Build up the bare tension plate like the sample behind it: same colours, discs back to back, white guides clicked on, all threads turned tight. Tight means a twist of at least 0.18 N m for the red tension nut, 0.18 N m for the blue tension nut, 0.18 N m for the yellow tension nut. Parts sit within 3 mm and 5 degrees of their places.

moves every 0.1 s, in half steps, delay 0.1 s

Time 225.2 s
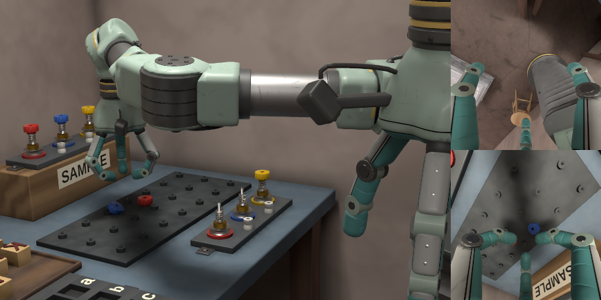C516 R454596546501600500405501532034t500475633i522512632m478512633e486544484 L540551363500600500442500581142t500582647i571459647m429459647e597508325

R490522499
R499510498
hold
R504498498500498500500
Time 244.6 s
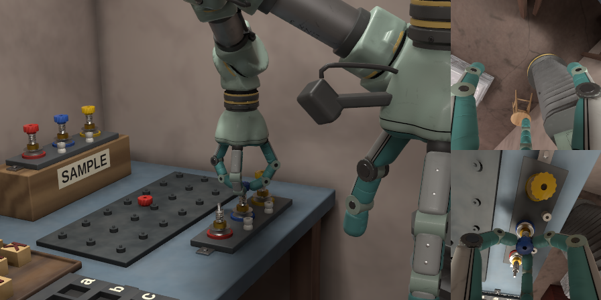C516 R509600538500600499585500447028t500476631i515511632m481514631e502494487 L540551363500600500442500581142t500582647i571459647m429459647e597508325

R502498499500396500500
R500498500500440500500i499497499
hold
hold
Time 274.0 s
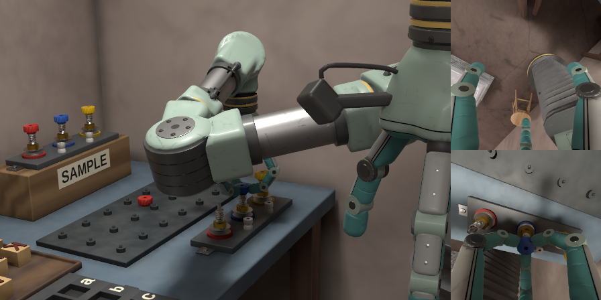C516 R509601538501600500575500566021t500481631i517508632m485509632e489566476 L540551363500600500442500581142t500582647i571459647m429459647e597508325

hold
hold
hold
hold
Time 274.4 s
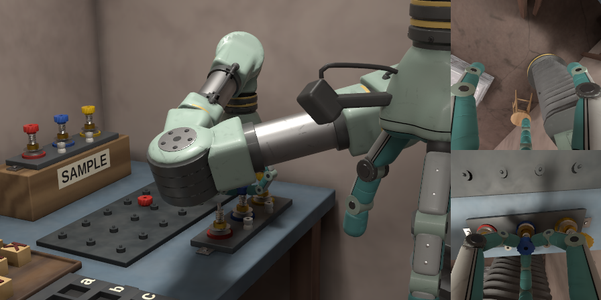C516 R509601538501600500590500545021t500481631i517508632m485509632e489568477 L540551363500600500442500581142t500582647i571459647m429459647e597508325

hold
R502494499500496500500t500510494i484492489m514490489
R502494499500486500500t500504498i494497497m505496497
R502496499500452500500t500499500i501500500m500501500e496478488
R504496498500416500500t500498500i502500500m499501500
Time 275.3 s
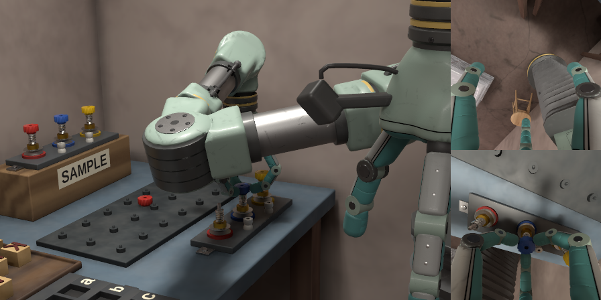C516 R509601538501600500546500589029t500477631i520511632m481511632e488560474 L540551363500600500442500581142t500582647i571459647m429459647e597508325

R503496501500368500500t500500501i501501501m498501501
R504496500500368500500e498440483
R504498500500366500500
R503496501500366500500
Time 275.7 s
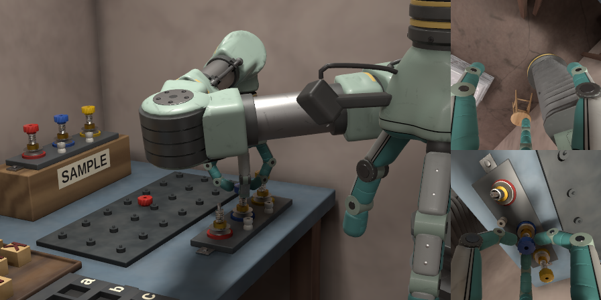C516 R509601538501600500484500599032t500476632i521512632m480512632e487553473 L540551363500600500442500581142t500582647i571459647m429459647e597508325

R502496499500366500500
R502496499500368500500
R502496499500368500500e505434493
R502498499500368500500
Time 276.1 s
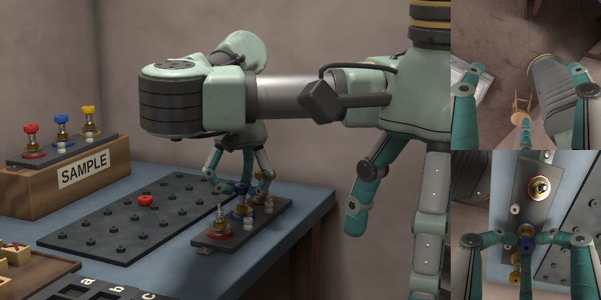C516 R509601538500600501417500555032t500476632i521512633m479512632e487540472 L540551363500600500442500581142t500582647i571459647m429459647e597508325

R502498499500366500500
R503496501500374500500
R503496501500408500500
R503496501500448500500
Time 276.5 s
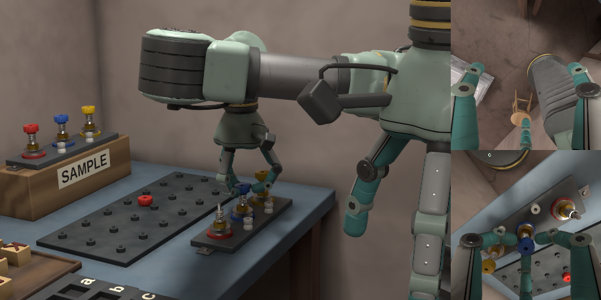C516 R509601538500600501400500495032t500476632i521512633m479512632e488532472 L540551363500600500442500581142t500582647i571459647m429459647e597508325

hold
hold
hold
hold
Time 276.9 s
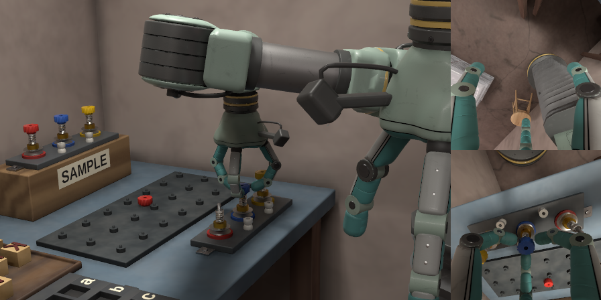C516 R509601538500600500404500472032t500476632i521512633m479512632e489529472 L540551363500600500442500581142t500582647i571459647m429459647e597508325

R502498499500504500500t500504500i496498500m503498500
R502498499500514500500t500505500m504497500
R502498499500552500500i495498500
R504496500500594500500t500499500i495498500m500500501e493546488
R504496500500628500500t500498500i495498500m499500500
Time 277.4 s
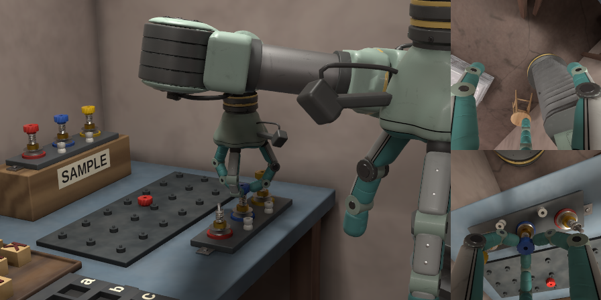C516 R508601538500600500402500481025t500480632i518510633m482511633e488530472 L540551363500600500442500581142t500582647i571459647m429459647e597508325

R504496500500642500500t500505497i493496495m508495495
R503498501501648502500t500512494i485492488m517490488e495572496
R504498503501642502500t500516491i480489482m522487482
R504496500501604502500t500514491
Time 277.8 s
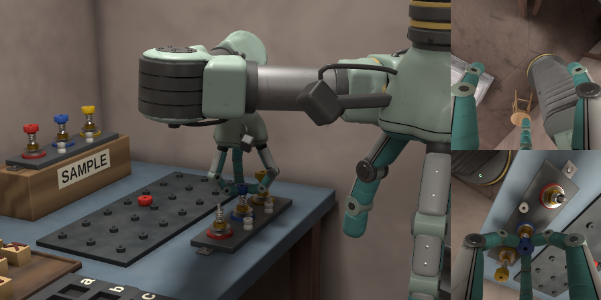C516 R508601537501600500414500550022t500481631i516508632m483511632e487540471 L540551363500600500442500581142t500582647i571459647m429459647e597508325

R504496500500560500500i480491484
R504496500500526500500m519485484
Rt500512493i481493486m517486486
Rt500512492i480492485m518486485
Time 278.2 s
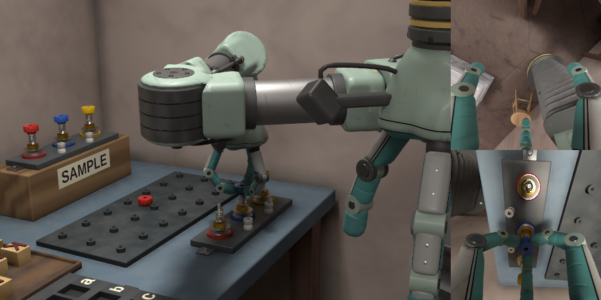C516 R508601538501600500445500583021t500482631i516507632m484512632e487547472 L540551363500600500442500581142t500582647i571459647m429459647e597508325

Rt500513491i479492484m519485484
R504496500501508502500
R504496500501546502500
R504496500500590500500
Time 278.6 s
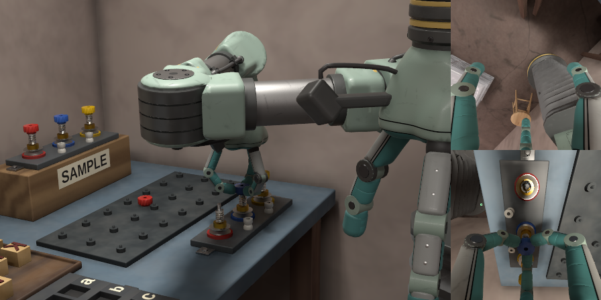C516 R508601538501600500446500584021t500482631i516507632m484512632e487547472 L540551363500600500442500581142t500582647i571459647m429459647e597508325

R505496502500624500500
R505496502500640500500
R505496502502648499500
R504496500502642499500e507560510
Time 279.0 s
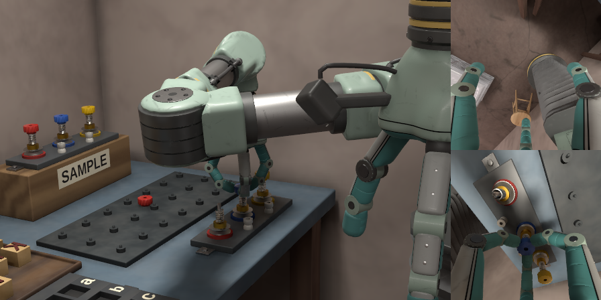C516 R508601538501600500499500600021t500482631i516507632m484512632e487555473 L540551363500600500442500581142t500582647i571459647m429459647e597508325

R506496499502606499500
R506496499501562502500
Ri479493485m518484484
hold
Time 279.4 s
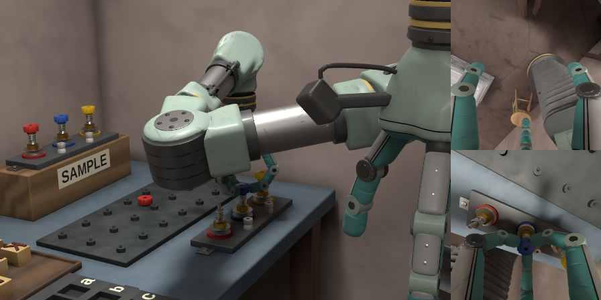C516 R508601538501600500560500580021t500482631i516507632m484512632e488562475 L540551363500600500442500581142t500582647i571459647m429459647e597508325

hold
hold
R506496499502526499500
R506496499502552499500
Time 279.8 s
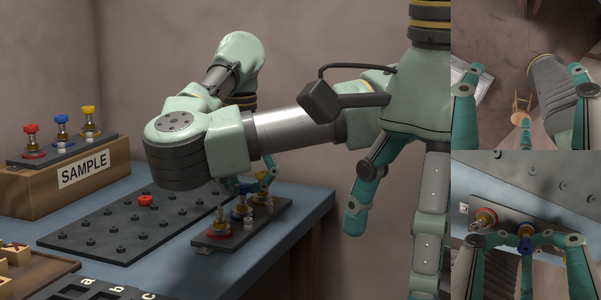C516 R508601538500600500562500578021t500482631i516507632m484511632e488563475 L540551363500600500442500581142t500582647i571459647m429459647e597508325

R506496499500574500500
R506496499500578500500
R506496499500560500500
hold
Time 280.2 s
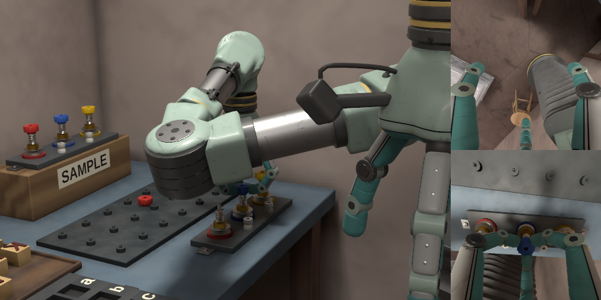C516 R508601538500600499586500551021t500481631i516507632m484511632e489567477 L540551363500600500442500581142t500582647i571459647m429459647e597508325

hold
Rt500514491i478494485m518484484
hold
hold
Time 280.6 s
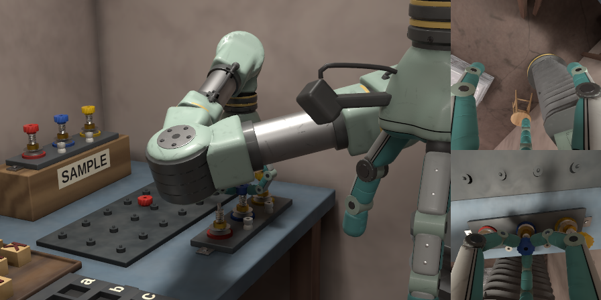C516 R508601538500600499591500542021t500481631i516507632m484511632e489567477 L540551363500600500442500581142t500582647i571459647m429459647e597508325

R505496497500496500500t500507496i488496494m510491493
R505496497500486500500t500499500i499500500m501500500
R505496497500452500500t500498500i501500500m499500500
R505496497500416500500t500498500i502501500m498501500
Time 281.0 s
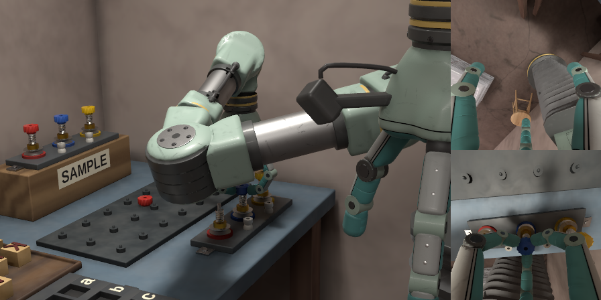C516 R508601538500600499589500546024t500480631i518507633m483512633e489567477 L540551363500600500442500581142t500582647i571459647m429459647e597508325

R504496498500386500500t500497499i502502499m497502499
R502496499500374500500t500497500e493452474
R502498499500368500500t500498500
R502498499500368500500t500500501
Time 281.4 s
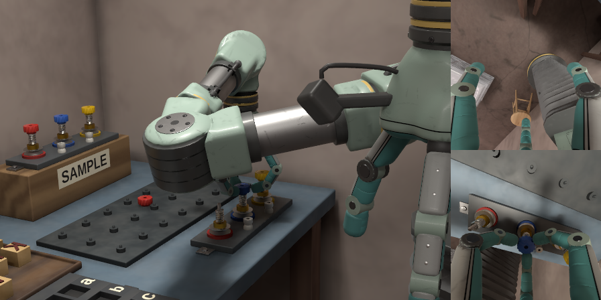C516 R509601538501600499548500588030t500476631i520510632m481513632e488559474 L540551363500600500442500581142t500582647i571459647m429459647e597508325

R503496501500368500500t500501500
R503496501500368500500
R503496501501368502500e498436483
R502496499501366502500t500499500i501501500m500499500
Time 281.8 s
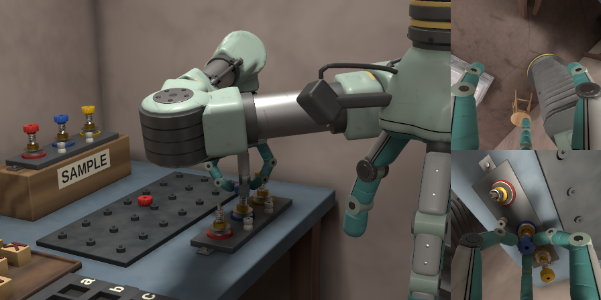C516 R509601538501600500486500599030t500477631i520510632m480514632e487553473 L540551363500600500442500581142t500582647i571459647m429459647e597508325

R502496499501366502500
R502496499500366500500t500499501i501502501m499499501
R503496501500368500500
R503498501500368500500
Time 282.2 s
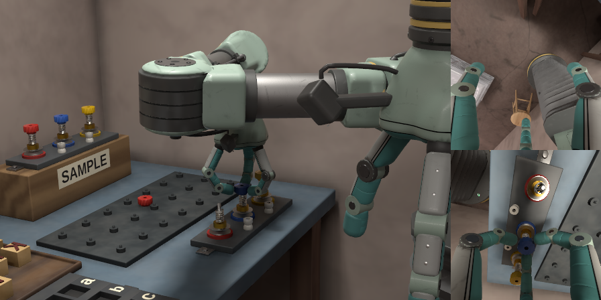C516 R509601538500600500423500564032t500476632i521511632m480513632e487542472 L540551363500600500442500581142t500582647i571459647m429459647e597508325

R502498499500368500500i500501500
R502496499500374500500e509436495
R502496499500408500500
R502496499501446502500
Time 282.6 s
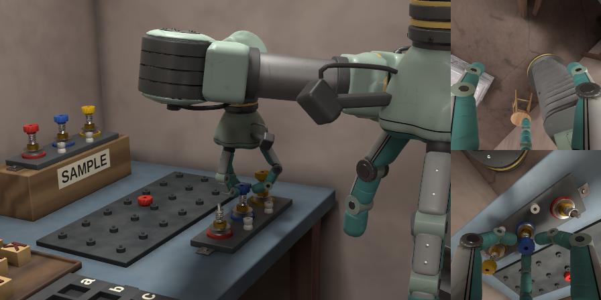C516 R509601538500600500400500498033t500476632i521512633m479513633e488532472 L540551363500600500442500581142t500582647i571459647m429459647e597508325

hold
hold
hold
hold
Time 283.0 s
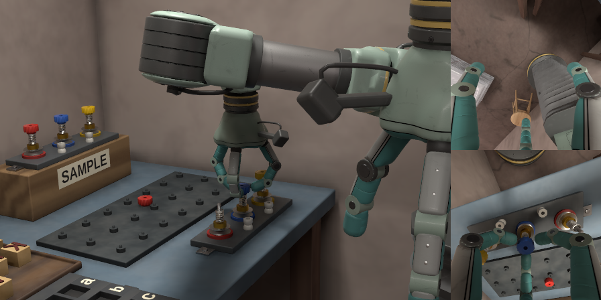C516 R508601538499600500403500474033t500476632i521512633m479513633e489528473 L540551363500600500442500581142t500582647i571459647m429459647e597508325

R504496500500504500500t500504500i496498500m504497500
R504496500500514500500t500505500i496497500
R504498500500550500500i496497500m504497500
R503498501500588500500t500503500i496497500m500499500
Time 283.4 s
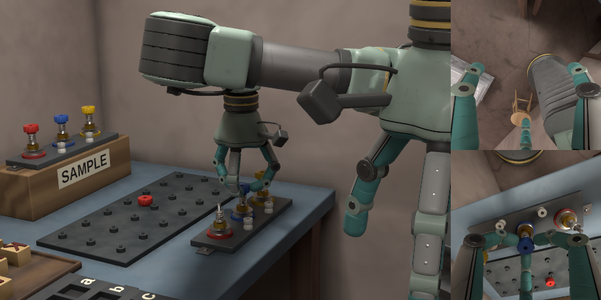C516 R509601538499600500402500482025t500480633i518510633m482511633e489529472 L540551363500600500442500581142t500582647i571459647m429459647e597508325

R503498501500616500500t500499500i499500500m501499499
R502498499500622500500t500504497i491496495m509494494
R503498501500592500500t500510493i484493488m517489488
R503498501500554500500t500515490i478489482m522486482
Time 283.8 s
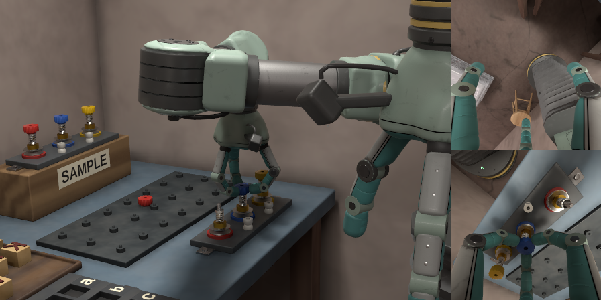C516 R508601538500600501407500536023t500481632i517508632m483511633e488537472 L540551363500600500442500581142t500582647i571459647m429459647e597508325

Ri479491484m520486483
Rm518485484
Ri478493484
hold
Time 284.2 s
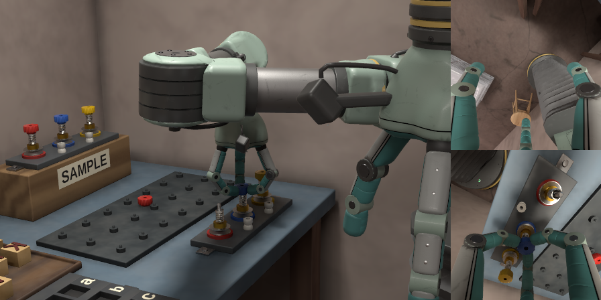C516 R509601538500600500413500550021t500481631i518506632m486512632e487540472 L540551363500600500442500581142t500582647i571459647m429459647e597508325

R504494498500506500500
R504494498500534500500
R504496498501568502500m516484484
R504496498501594502500e500542496
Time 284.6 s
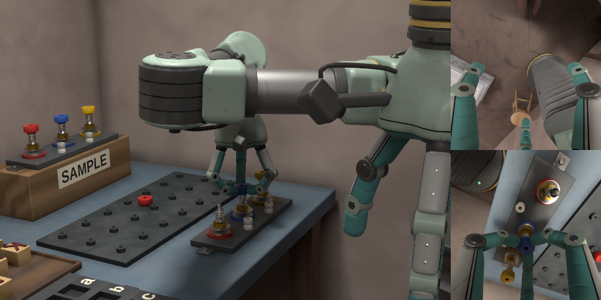C516 R509601538501600500418501557021t500481631i517506632m486512632e487541472 L540551363500600500442500581142t500582647i571459647m429459647e597508325

R504496498501600502500
R502494499501576502500
Ri477494484m516483484
R502494499500520500500
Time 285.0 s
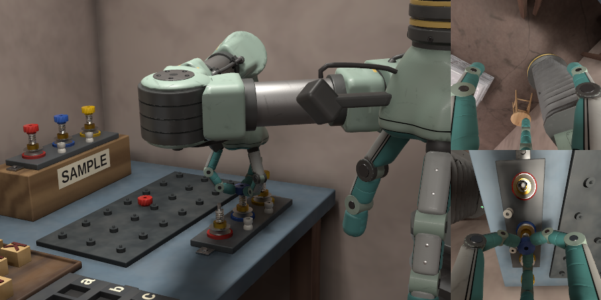C516 R509601538501600500455500589021t500481631i518505632m486512632e487548472 L540551363500600500442500581142t500582647i571459647m429459647e597508325

hold
hold
Ri477495484m515482484
R504496498501510502500
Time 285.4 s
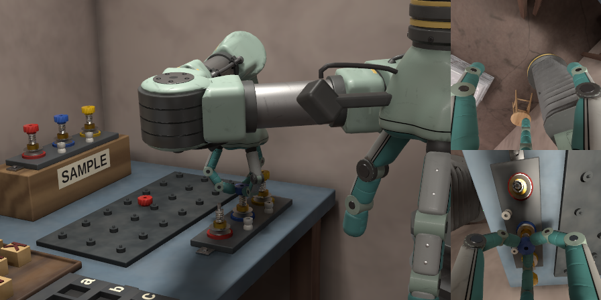C516 R509601538501600500457501591021t500481631i518506632m486512632e487548472 L540551363500600500442500581142t500582647i571459647m429459647e597508325

R504496498501548502500
R504496498501584502500
R504496498502580499500
R504494500502554499500i476496484m515481484
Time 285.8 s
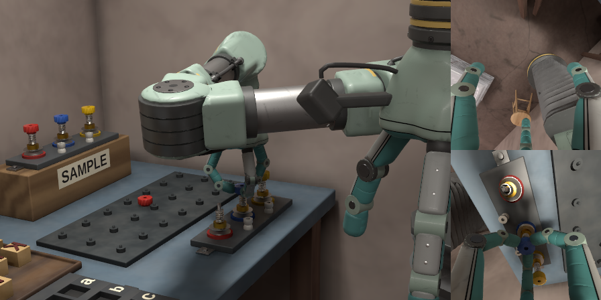C516 R508601538501600500487500599021t500482631i517505631m486512632e487553473 L540551363500600500442500581142t500582647i571459647m429459647e597508325

R504494500
Ri477498485m514479484
R506494499
hold
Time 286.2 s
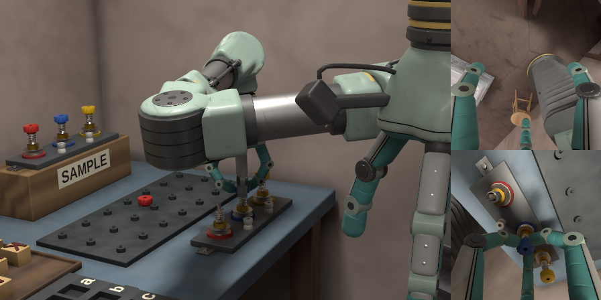C516 R508601538501600500498500600020t500482631i516504631m486513632e487554473 L540551363500600500442500581142t500582647i571459647m429459647e597508325

R506494499501508502500i477500486m514478484
R506494499501546502500
R506494499500584500500m513477483
R506494499500582500500
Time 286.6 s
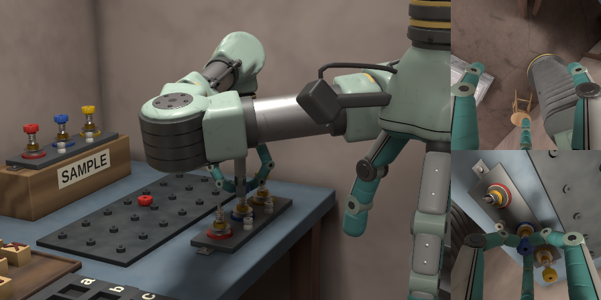C516 R508601538501600500509500600020t500482631i516504631m486513632e487555473 L540551363500600500442500581142t500582647i571459647m429459647e597508325

hold
R508494498500526500500i477502487m513475483
hold
Ri477504486m512474482
